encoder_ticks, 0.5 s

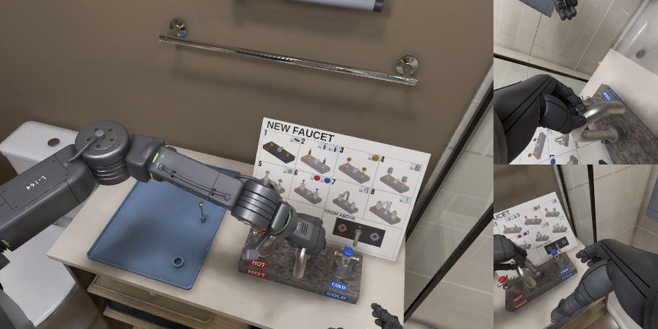R joints 10 76 -1 123 79 -54 76, 483 -277 261, 16 74 -65, 92 -35 -18, 81, tips 13 -10 103, 18 89 104, 3 90 105, -11 90 102, -24 88 86. L joints 94 7 -95 82 66 -53 13, 569 -120 213, 33 15 -93, -42 91 -1, 3, tips 12 -30 104, 20 -47 105, 5 -45 103, -8 -34 56, -17 -33 50. Torso joints 764. Base. Camera 182 -295 885, 52 46 -72, 67 -74 1
2157,2911,2032,3443,2943,1437,2912,81,13,-10,103,18,89,104,3,90,105,-11,90,102,-24,88,86,3114,2132,961,2981,2798,1450,2199,3,12,-30,104,20,-47,105,5,-45,103,-8,-34,56,-17,-33,50,764,0,0,2048

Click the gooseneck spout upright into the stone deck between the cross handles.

2167,2912,2028,3442,2945,1433,2912,81,13,-10,103,18,89,104,3,90,105,-11,90,102,-24,88,86,3116,2133,964,2983,2806,1443,2196,5,14,-32,104,20,-48,105,6,-53,110,-8,-34,56,-18,-33,50,763,0,0,2048
